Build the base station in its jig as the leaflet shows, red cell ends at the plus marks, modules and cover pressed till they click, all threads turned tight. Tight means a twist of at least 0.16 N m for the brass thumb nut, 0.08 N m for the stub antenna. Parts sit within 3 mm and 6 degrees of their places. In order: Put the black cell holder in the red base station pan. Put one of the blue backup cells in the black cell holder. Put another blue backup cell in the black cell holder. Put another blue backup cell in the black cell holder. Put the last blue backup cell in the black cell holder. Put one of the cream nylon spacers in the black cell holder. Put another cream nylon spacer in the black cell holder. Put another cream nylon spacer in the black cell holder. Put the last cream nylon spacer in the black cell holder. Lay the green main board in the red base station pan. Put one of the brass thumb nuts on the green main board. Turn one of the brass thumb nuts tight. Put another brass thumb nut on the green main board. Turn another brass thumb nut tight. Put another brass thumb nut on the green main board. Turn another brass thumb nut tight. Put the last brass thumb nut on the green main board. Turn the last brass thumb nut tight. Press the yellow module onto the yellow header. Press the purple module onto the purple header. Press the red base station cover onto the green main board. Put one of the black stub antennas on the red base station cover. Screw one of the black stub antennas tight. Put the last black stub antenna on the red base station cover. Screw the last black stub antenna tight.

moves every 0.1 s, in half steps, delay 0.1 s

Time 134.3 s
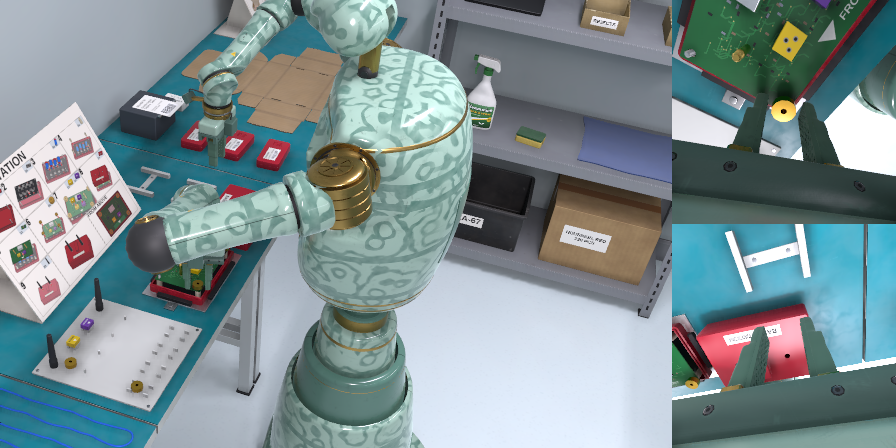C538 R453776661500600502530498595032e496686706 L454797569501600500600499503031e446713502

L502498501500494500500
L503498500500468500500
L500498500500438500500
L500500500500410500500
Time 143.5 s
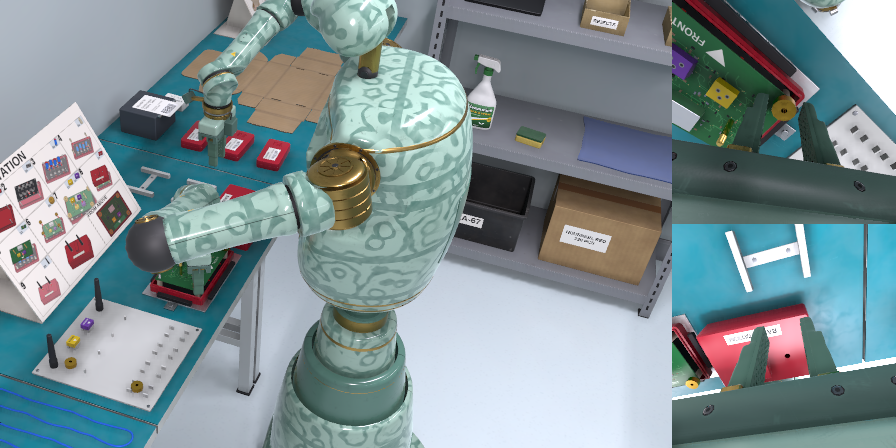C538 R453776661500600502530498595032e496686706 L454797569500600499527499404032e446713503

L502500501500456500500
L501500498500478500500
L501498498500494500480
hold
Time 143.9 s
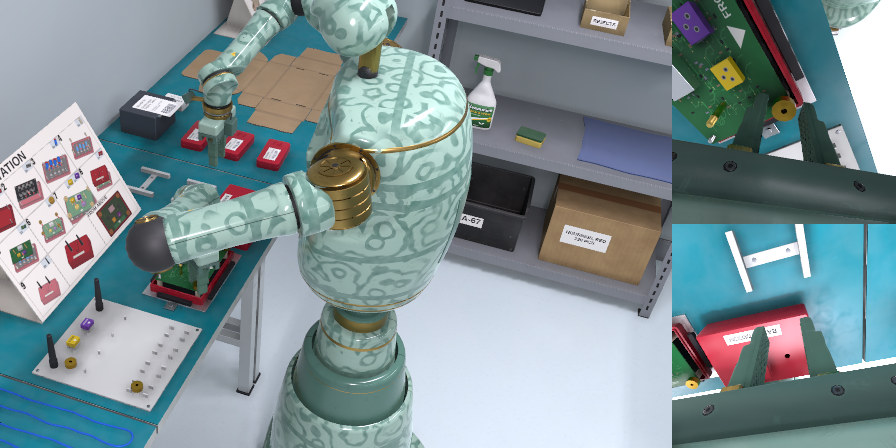C538 R453776661500600502530498595032e496686706 L454797569501600499553499415030e446713502

hold
hold
L500500500500506500500
L500500500500532500500
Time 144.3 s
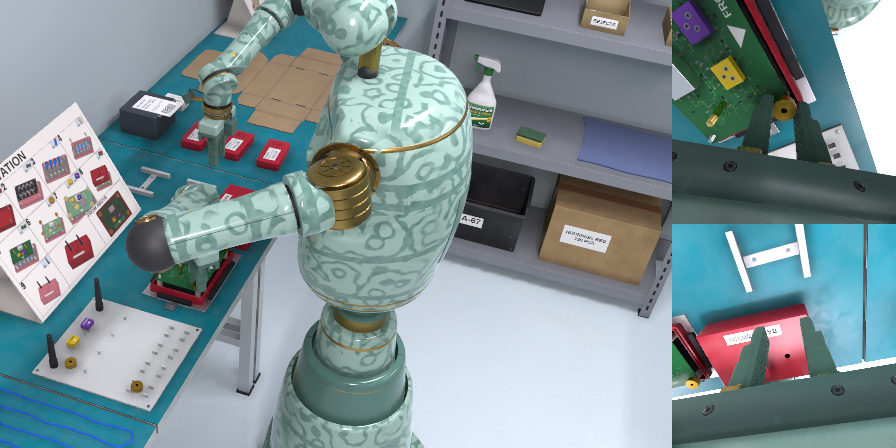C538 R453776661500600502530498595032e496686706 L454797569501600499551499414022e446713502

L500500500500564500500
L500500500500590500500
L500500500500606500500
L500500500500614500500
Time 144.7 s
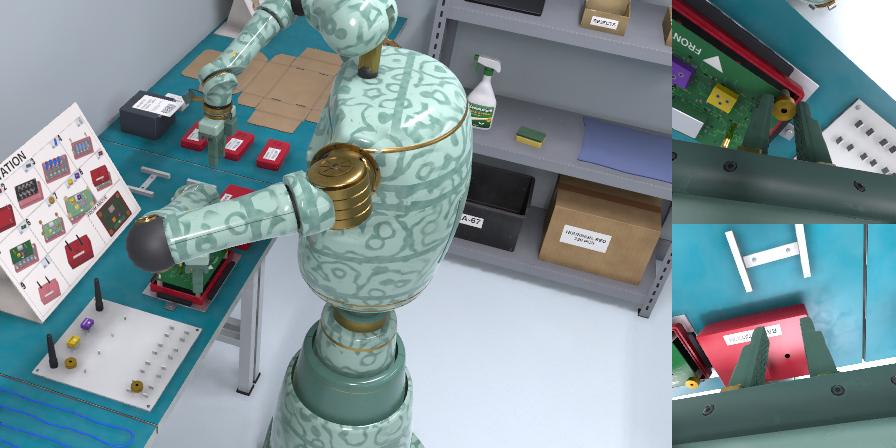C538 R453776661500600502530498595032e496686706 L454797569500600499490499401022e446713503

L500500500500618500500
L500500500500616500500
L500500500501618498500
L500500500501616498500
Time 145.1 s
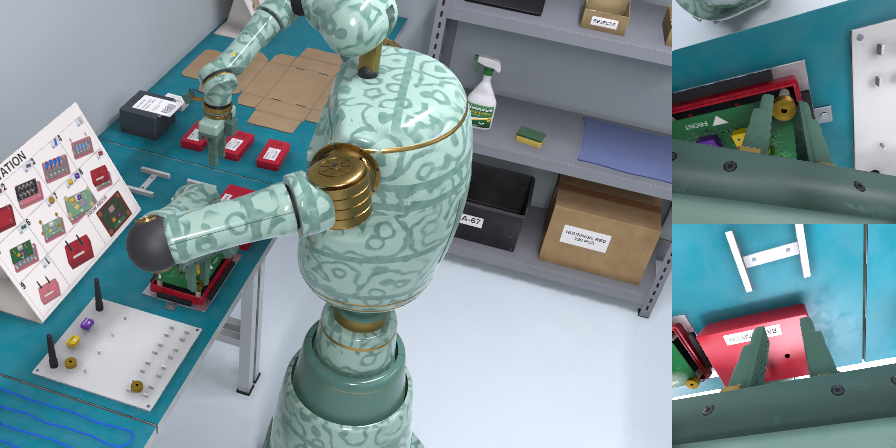C538 R453776661499600502530498595032e496686706 L454797569500600499415500447022e446713503

L500500500502616501500
L500500500502616501500
L500500500500616500500
L500500500500616500500
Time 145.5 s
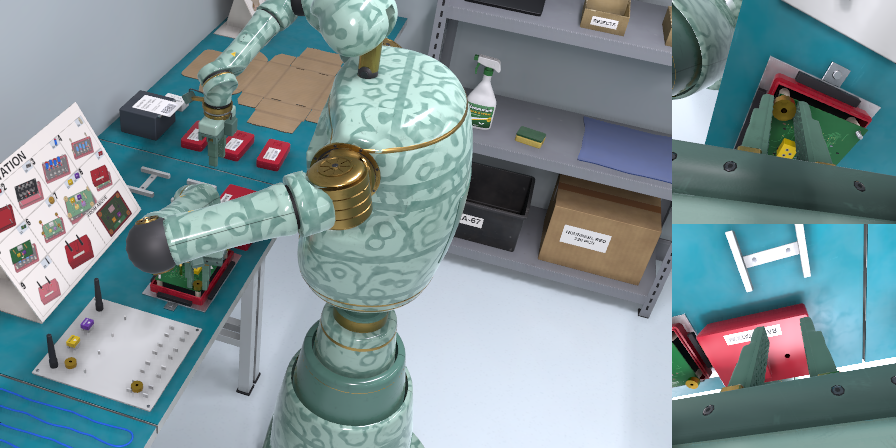C538 R453776661499600502530498595032e496686706 L454797569500600499405501532022e446713502

L500500500500618500500
L500500500500618500500
L500500500500614500500
L500500500500614500500
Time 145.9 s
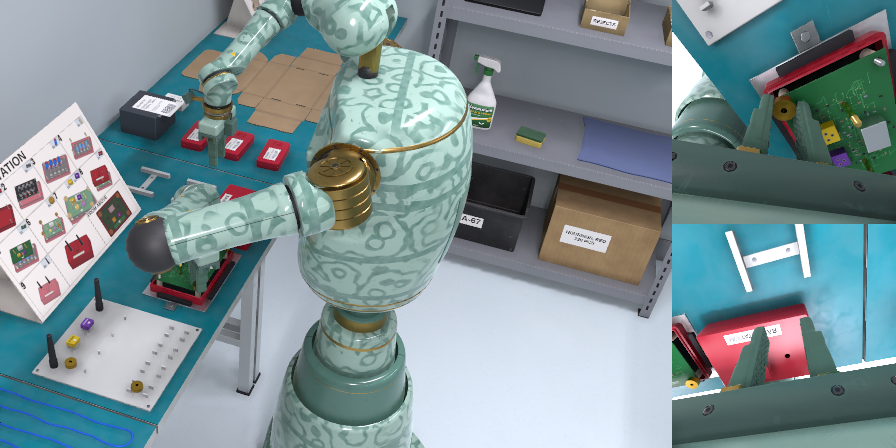C538 R453776661499600502530498595032e496686706 L454797569500600499466501594022e446713502

L500500500500616500500
L500500500500618500500
L500500500500618500500
L500500500500616500500
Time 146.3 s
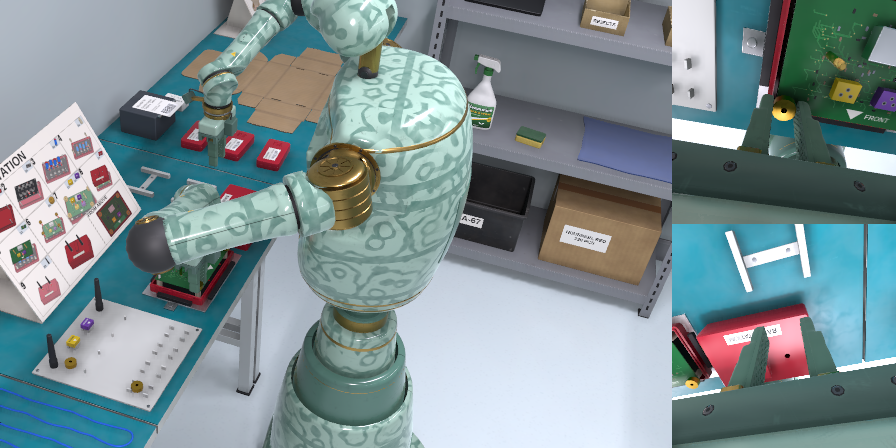C538 R453776661499600502530498595032e496686706 L454797569500600499553501585022e446713502

L500500500501612498500
L500500500501600498500e499496502
L502500501500584500500
L502500501502566501500
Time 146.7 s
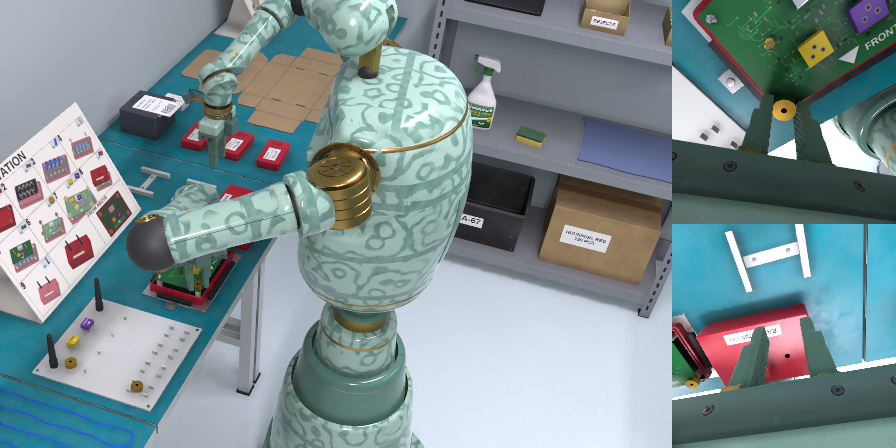C538 R453776661499600502530498595032e496686706 L454797569500600499597500524022e446713503

L500500500502546501500
L500500500500522500500
L500500500500506500500
hold
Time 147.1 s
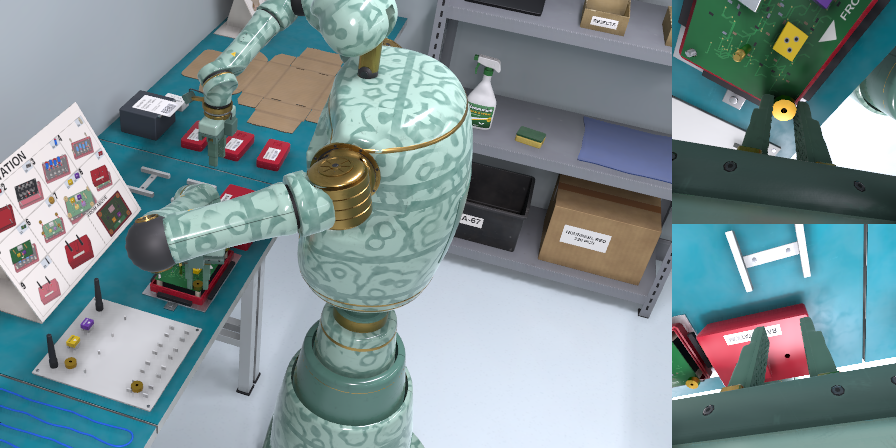C538 R453776661499600502530498595032e496686706 L454797569500600499600500503022e446713503

hold
L500500500500500500510
hold
hold
L503500500
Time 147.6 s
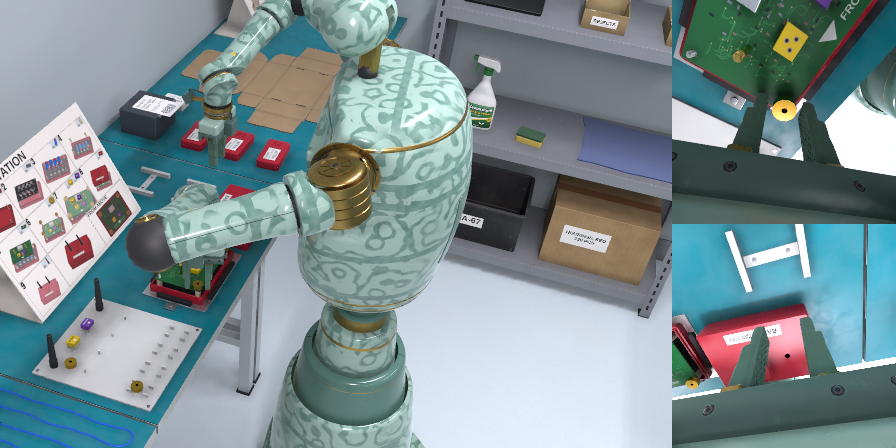C538 R453776661500600502530498595032e496686706 L454797569500600499600500503032e446713503

L503500500500482500500
L501500498500452500500
L500500500500424500500
L500498500500400500500
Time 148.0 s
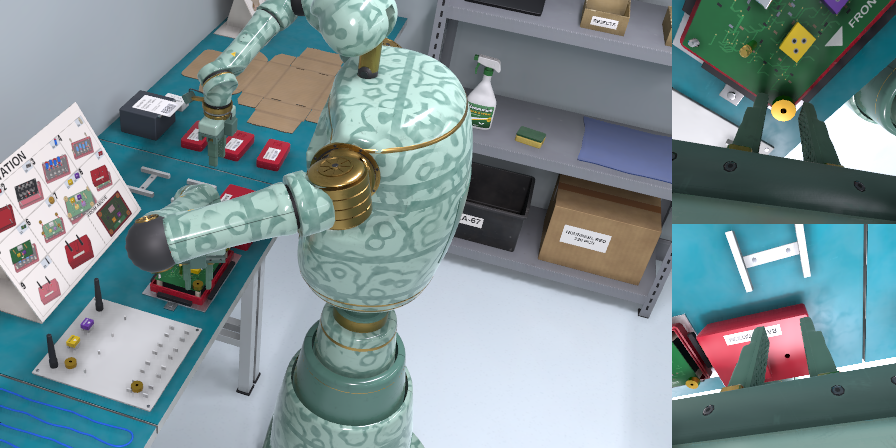C538 R453776661500600502530498595032e496686706 L454797569500600499596500528032e446713503

L500498500500386500500
L500498500500384500500
L500500500500384500500
L503500500500382500500
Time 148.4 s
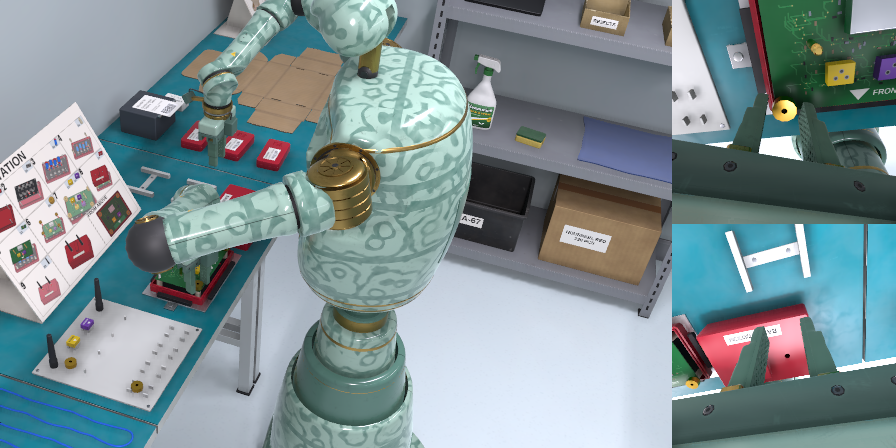C538 R453776661500600502530498595032e496686706 L454797569500600500542500591032e446713502

L503500500500382500500
L500498500500384500500
L500498500498386499500
L500498500498384499500
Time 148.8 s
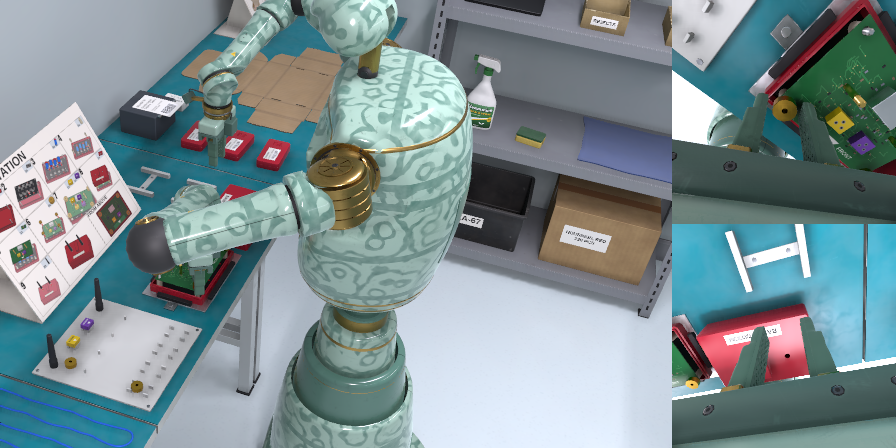C538 R453776661500600502530498595032e496686706 L454797569500600500465500594032e446713502

L500500500500382500500
L500500500500382500500
L501500498500384500500
L503498500500384500500
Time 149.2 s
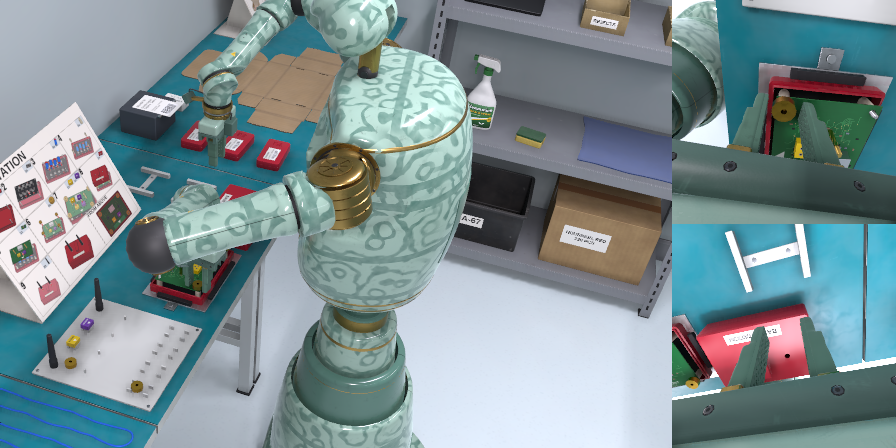C538 R453776661500600502530498595032e496686706 L454797569500600500402500520032e446714502

L502498501498384499500
L500500500498382499500
L500500500500384500500
L501498498500386500500
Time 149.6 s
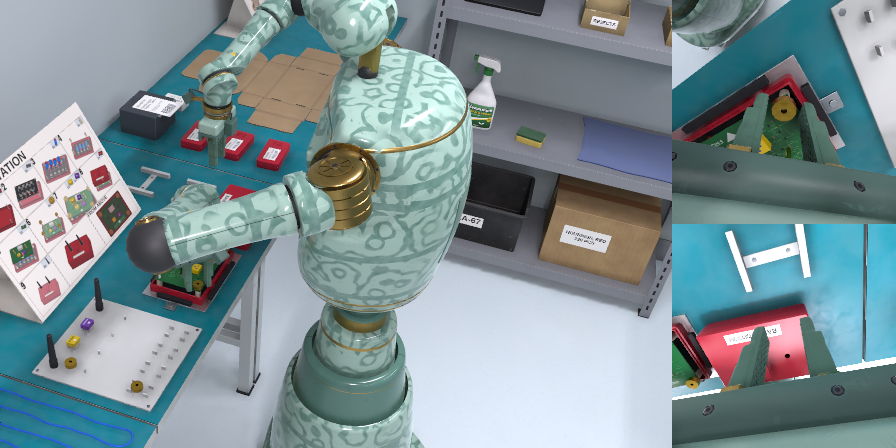C538 R453776661500600502530498595032e496686706 L454797569501600499417500445032e446714502

L501498498500386500500
L500500500500382500500
L502500501500390500500
L502498501500406500500
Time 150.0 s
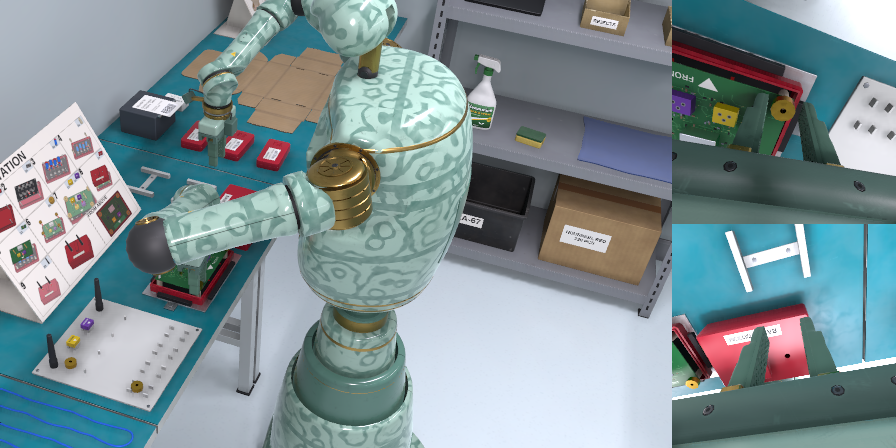C538 R453776661500600502530498595032e496686706 L454797569500600499491499400032e446714502

L500498500500424500500
L501500498500446500500
L501500498500468500500
L502500501500488500500
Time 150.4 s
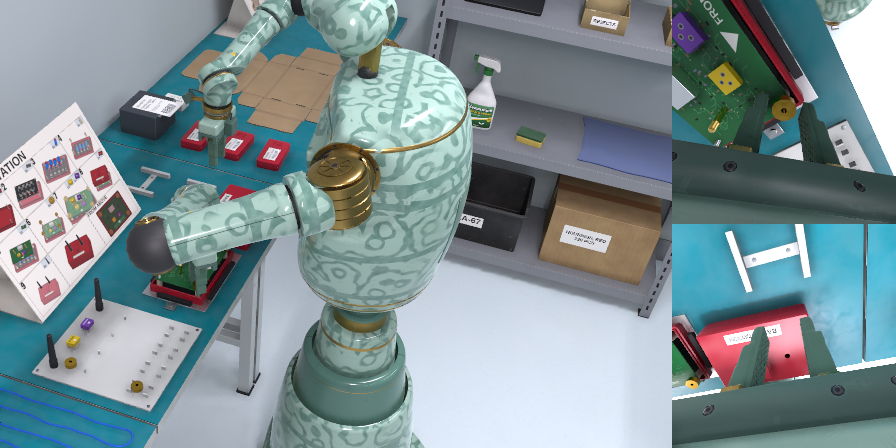C538 R453776661500600502530498595032e496686706 L454797569501600499550499414032e446714502

L500498500500498500479
hold
hold
hold
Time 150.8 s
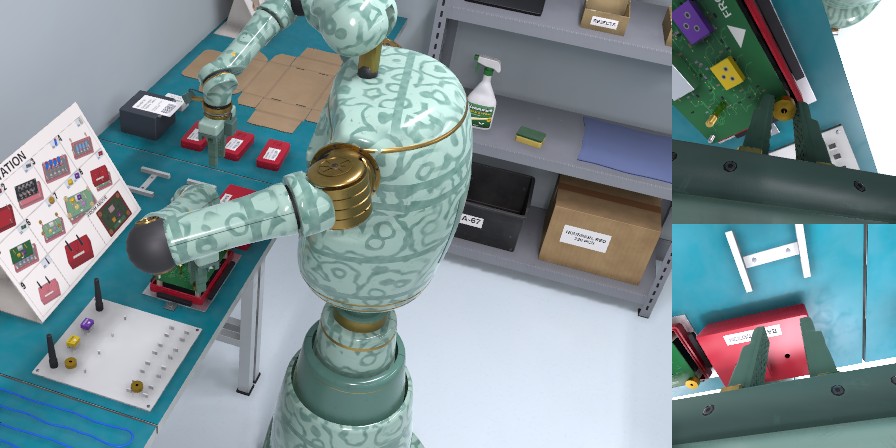C538 R453776661500600502530498595032e496686706 L454797569501600499553499415020e446714502

L502500501500518500500
L502500501500548500500
L502500501500578500500
L503500500500602500500
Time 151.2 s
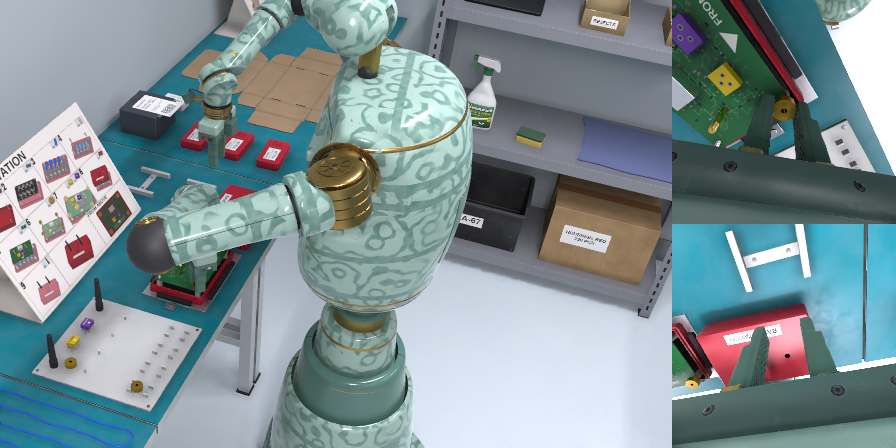C538 R453776661500600502530498595032e496686706 L454797569501600499530499405020e446714502

L503500500500612500500
L501500498500614500500
L500500500500616500500
L500500500500618500500
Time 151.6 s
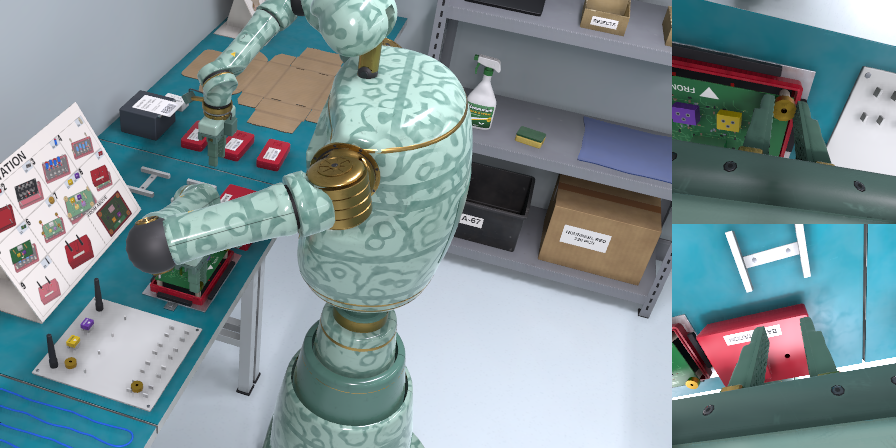C538 R453776661500600502530498595032e496686706 L454797569500600499457499410020e446714502

L500500500501616498500
L500500500501614498500
L500500500500616500500e498494503
L500500500502616501500
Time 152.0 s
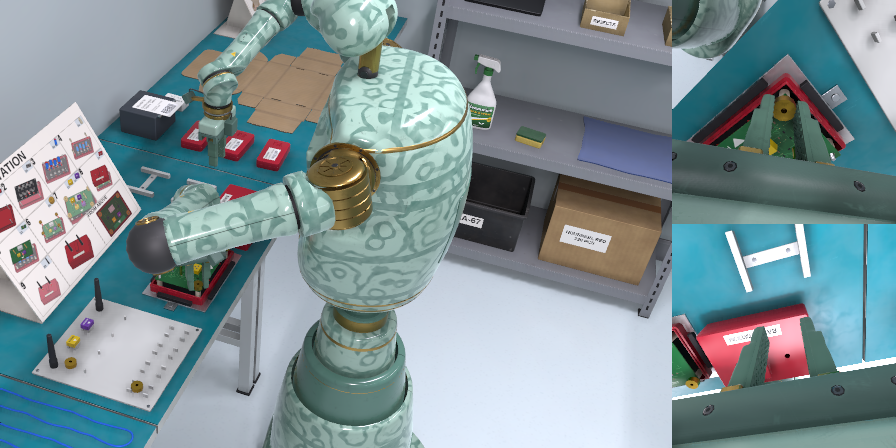C538 R453776661499600502530498595032e496686706 L454797569500600499401500488020e446713503

L500500500502616501500
L500500500500616500500
L500500500500616500500
L500500500500614500500
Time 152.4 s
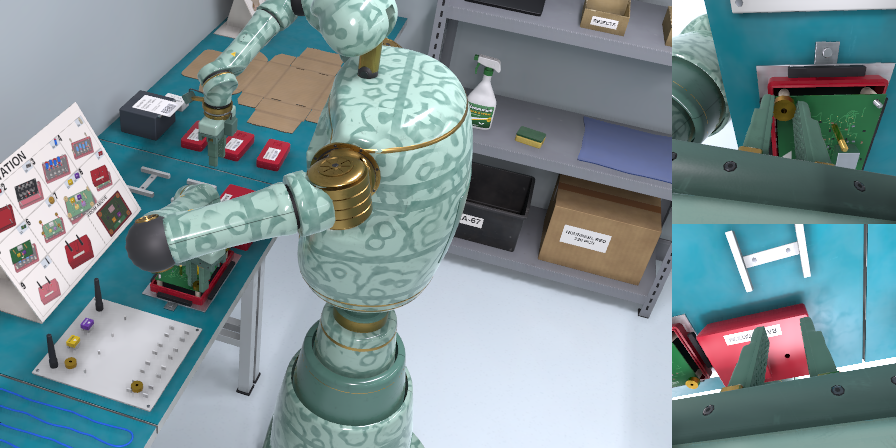C538 R453776661500600502530498595032e496686706 L454797569500600499429501571020e446713503

L500500500500616500500
L500500500500618500500
L500500500500616500500
L500500500500616500500
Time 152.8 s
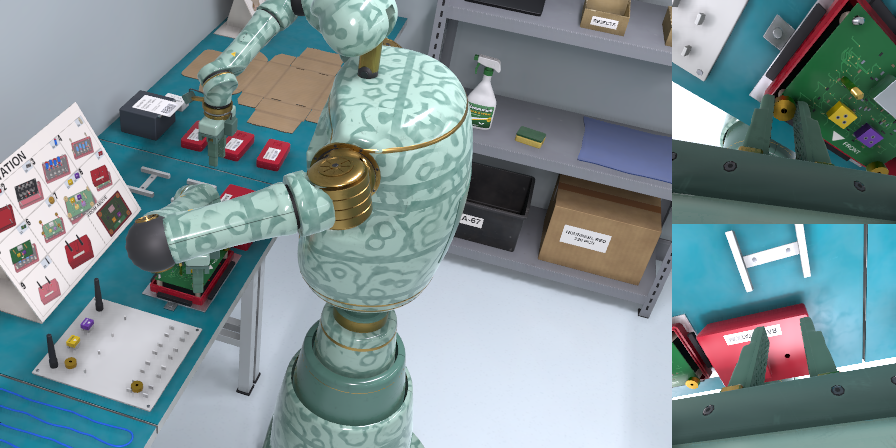C538 R453776661499600502530498595032e496686706 L454797569500600499499501600020e446713503

L500500500501616498500
L500500500501616498500
L500500500500608500500
L500500500502594501500
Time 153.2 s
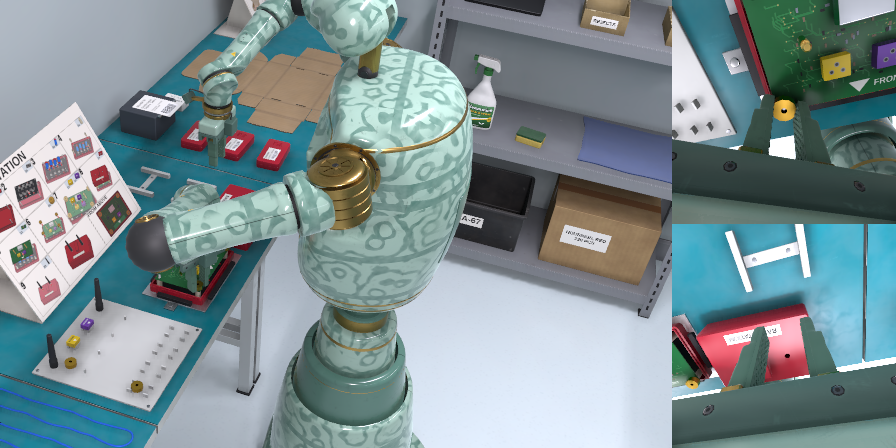C538 R453776661499600502530498595032e496686706 L454797569500600499584500555020e446713503

L500500500500576500500
L500500500500554500500
L500500500500532500500
L502500501500512500500
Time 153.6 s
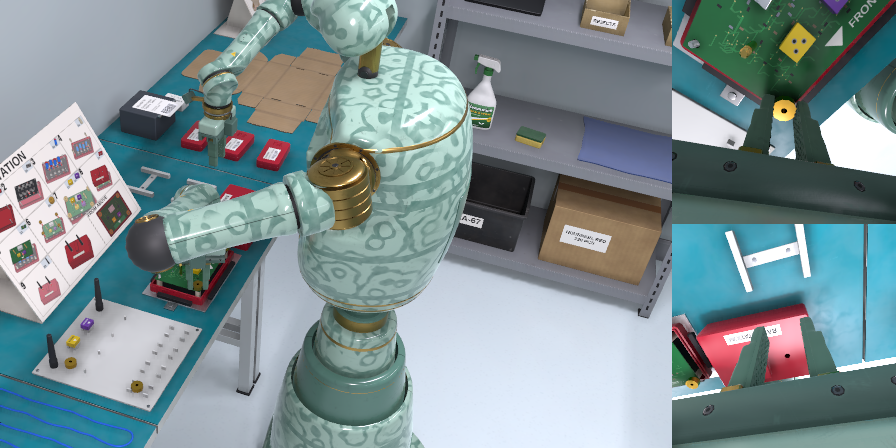C538 R453776661499600502530498595032e496686706 L454797569500600499600500506020e446713503

hold
hold
L500500500500500500511
hold
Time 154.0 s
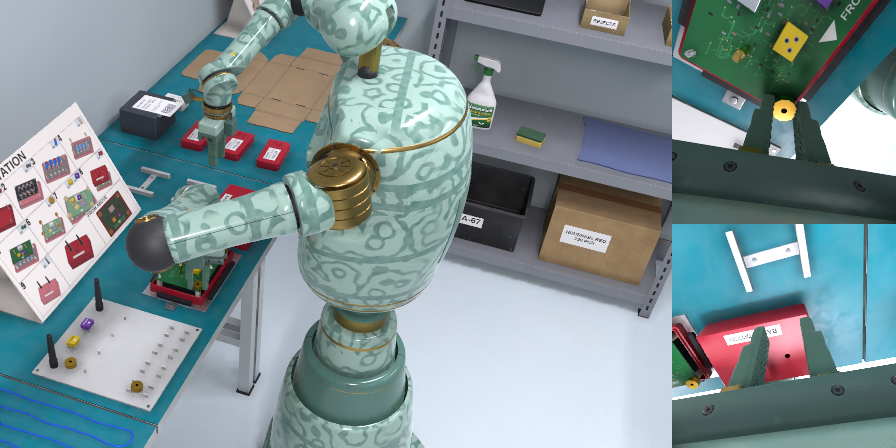C538 R453776661500600502530498595032e496686706 L454797569500600499600500503020e446713503

hold
hold
L503500500500484500500
L503500500500454500500
L500500500500422500500
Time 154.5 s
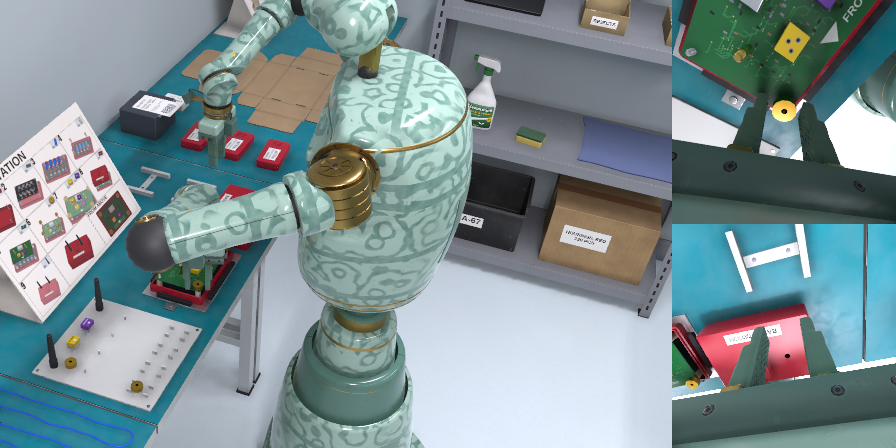C538 R453776661500600502530498595032e496686706 L454797569500600499599500513031e446713503

L500498500500398500500
L500498500500388500500
L500498500500384500500
L501500498500382500500
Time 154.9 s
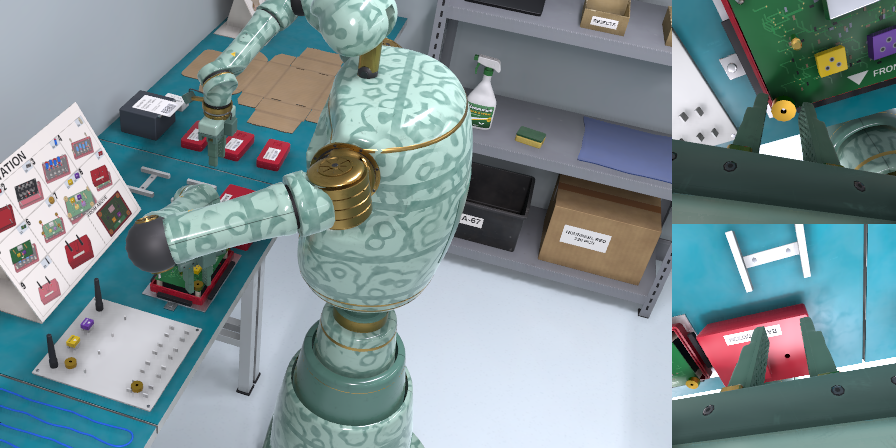C538 R453776661500600502530498595032e496686706 L454797569501600499561500579031e446713503

L501500498500384500500
L500498500500386500500
L500498500499386502500
L500500500497384500500
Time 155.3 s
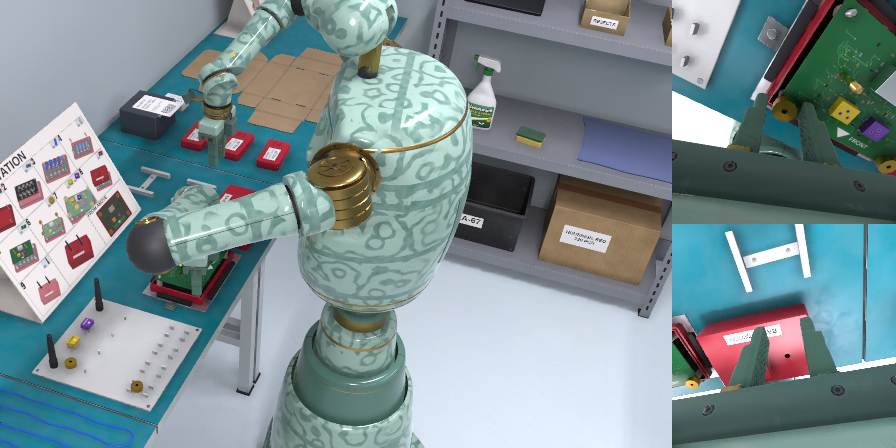C538 R453776661500600502530498595032e496686706 L454797569501600500487500599031e446714502

L502500501500382500500
L502498501500384500500
L501498498500384500500
L500500500500382500500
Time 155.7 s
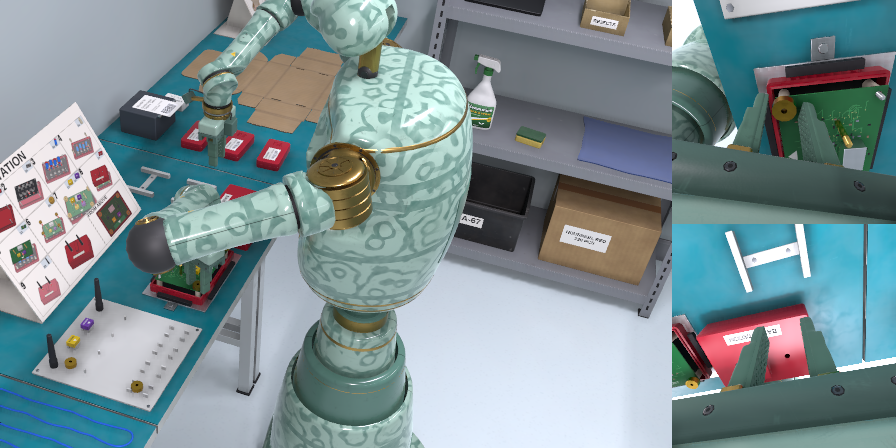C538 R453776661500600502530498595032e496686706 L454797569500600499409500542031e446714502

L500500500500382500500
L500498500500384500500
L503498500500384500500
L503500500500384500500
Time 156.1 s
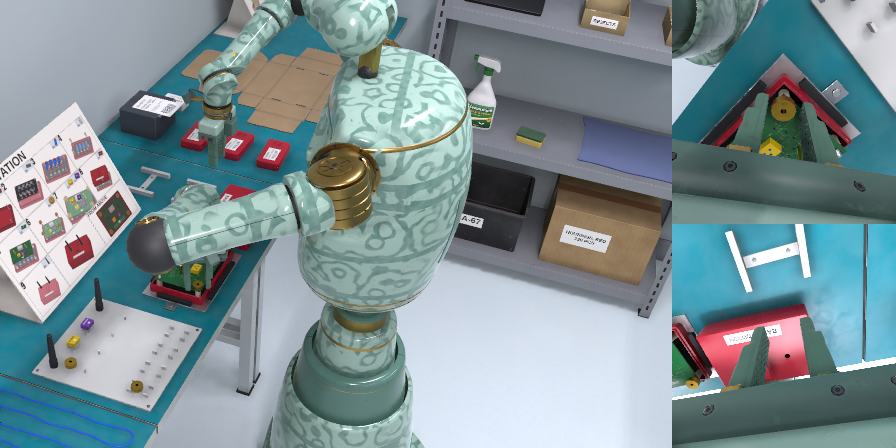C538 R453776661500600502530498595032e496686706 L454797569500600499411500455031e446714502

L500500500500386500500
L500500500500384500500
L501500498501382498500
L501498498500392500500
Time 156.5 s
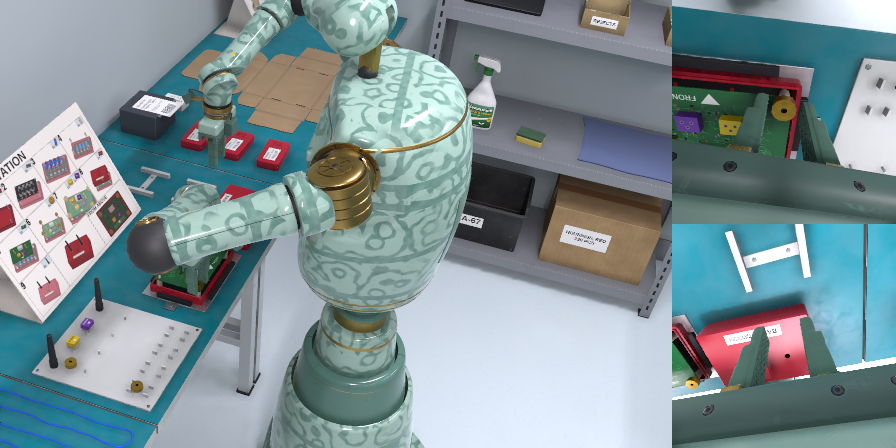C538 R453776661500600502530498595032e496686706 L454797569500600499480499402031e447714502

L500498500500408500500
L502500501500426500500
L503500500500444500500
L501500498500468500500
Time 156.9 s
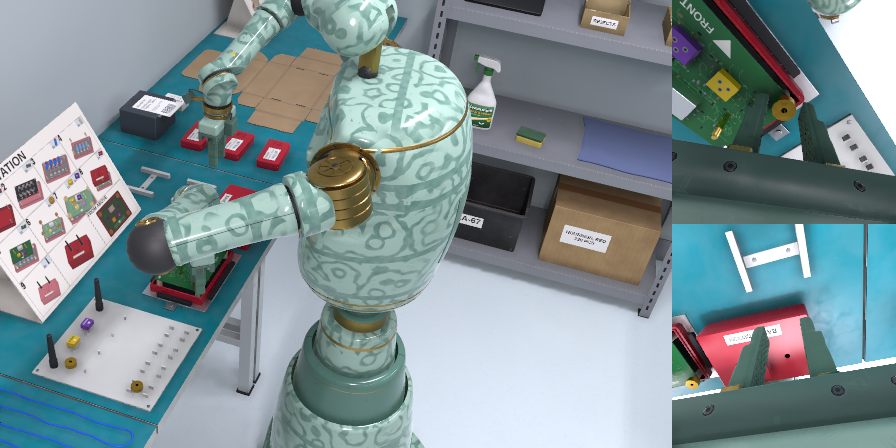C538 R453776661500600502530498595032e496686706 L454797569500600499540499408031e447714502

L500498500500486500500
L500498500500498500480
hold
hold
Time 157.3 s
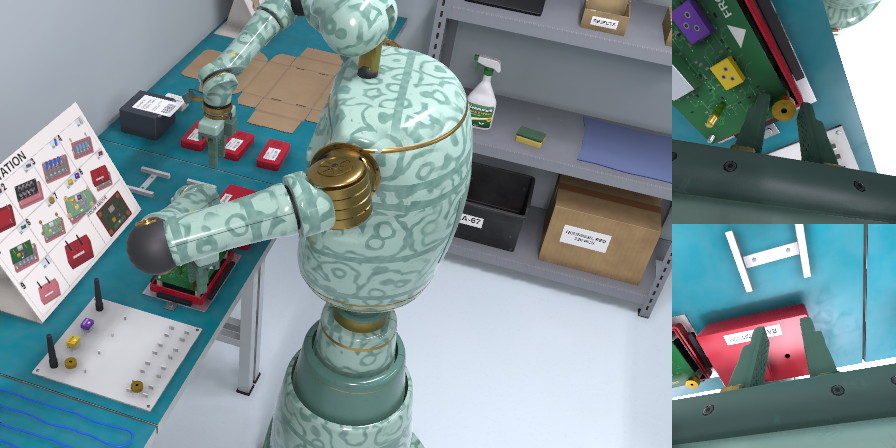C538 R453776661500600502530498595032e496686706 L454797569501600499553499415022e447714502

hold
L501500498500516500500
L501500498500546500500
L501500498500574500500
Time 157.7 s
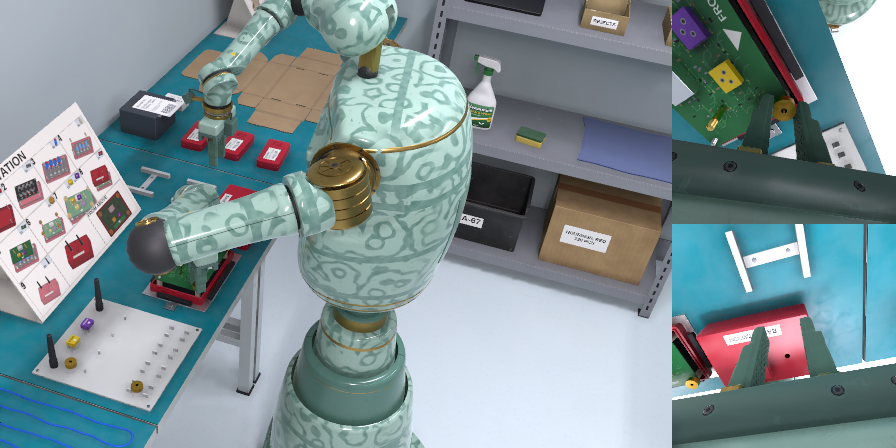C538 R453776661500600502530498595032e496686706 L454797569501600499538499408022e447714502

L501500498500596500500
L500500500500608500500
L500500500500610500500e498494503
L501500498500612500500
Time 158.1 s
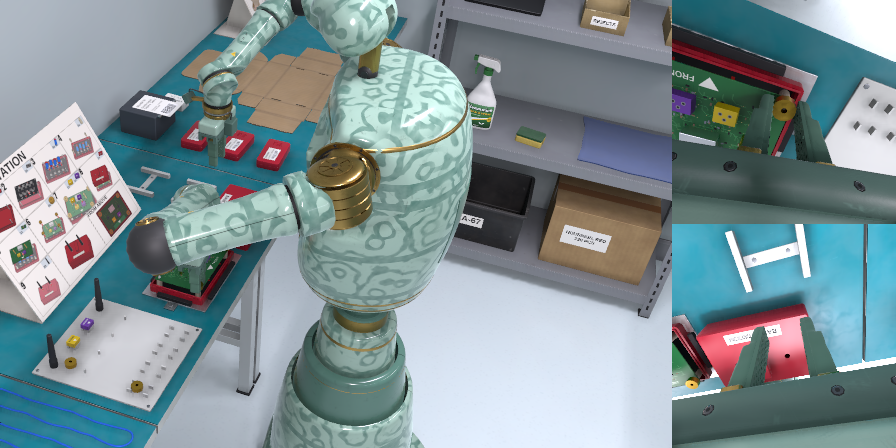C538 R453776661499600502530498595032e496686706 L454797569500600499460499408022e446713503

L501500498500612500500
L501500498501612498500
L500500500501612498500
L502500501500612500500
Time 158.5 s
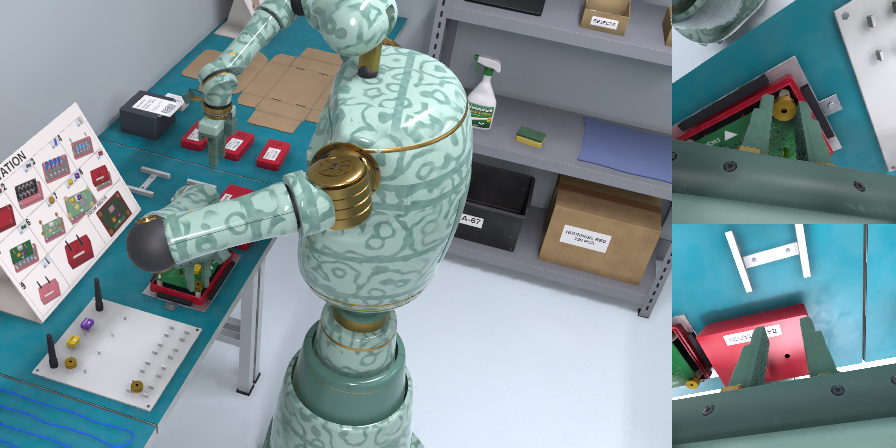C538 R453776661500600502530498595032e496686706 L454797569500600499408500460022e446713503

L500500500500612500500
L500500500500612500500
L500500500500612500500
L500500500500612500500
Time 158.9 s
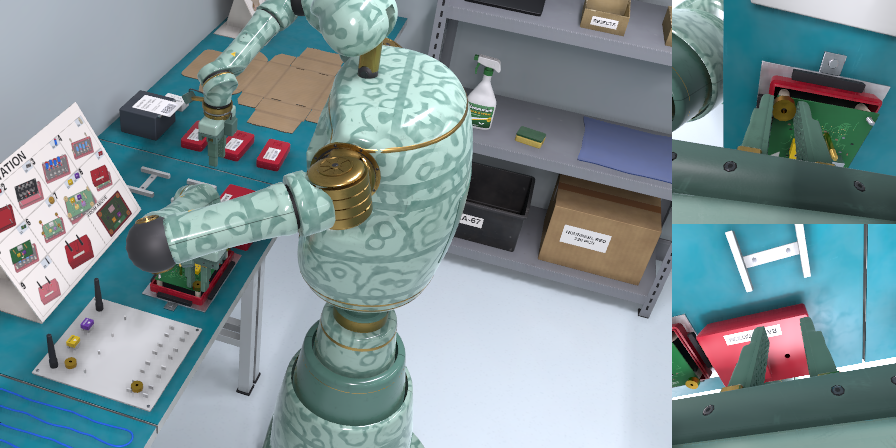C538 R453776661499600502530498595032e496686706 L454797569500600499415501553022e446713503

L500500500501614498500
L500500500501614498500
L500500500500612500500
L500500500502612501500
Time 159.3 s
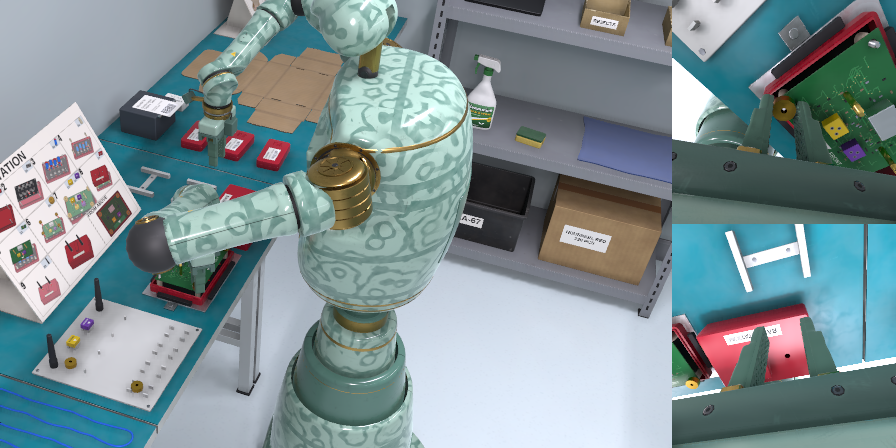C538 R453776661500600502530498595032e496686706 L454797569501600499486501599022e446713503

L500500500502610501500
L500500500502612501500
L502500501502614501500
L502502501502604501500
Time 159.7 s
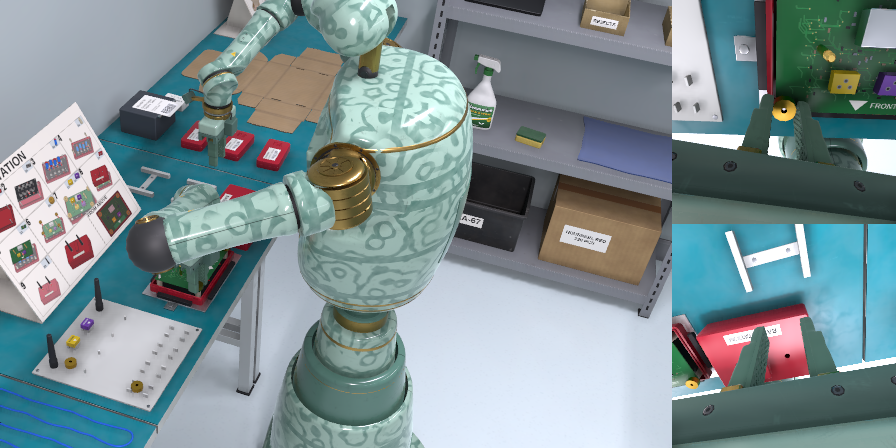C538 R453776661500600502530498595032e496686706 L454797569500600499565501576022e446713503

L502502501501592498500
L500502500501574498500
L502502501500554500500
L502502501500534500500
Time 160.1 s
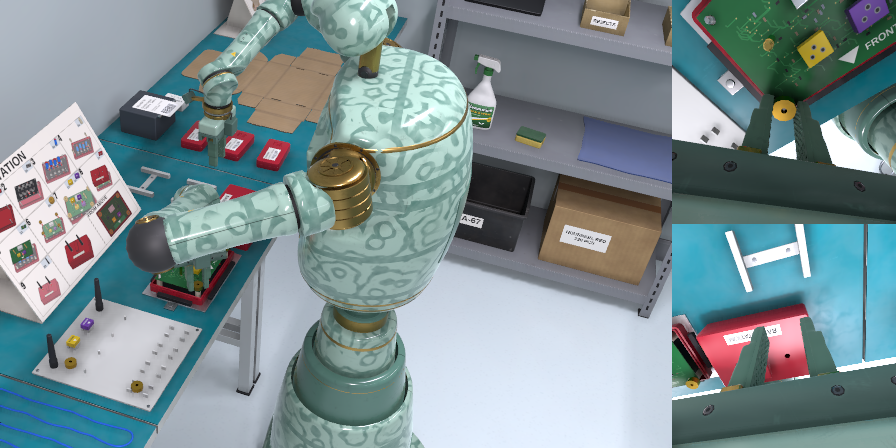C538 R453776661499600502530498595032e496686706 L454797569500600499596500529022e446713503

hold
hold
hold
L501500498500502500510
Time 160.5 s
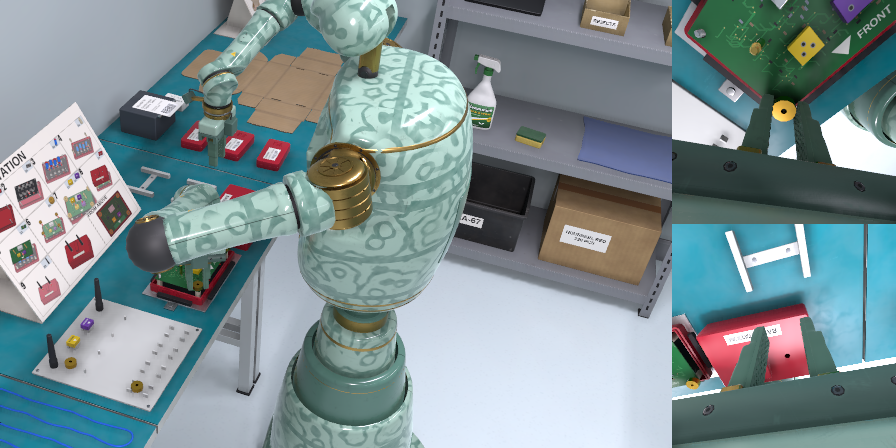C538 R453776661500600502530498595032e496686706 L454797569500600499597500524022e446713503

hold
hold
hold
L498492499500498500500
L496478495500494500500
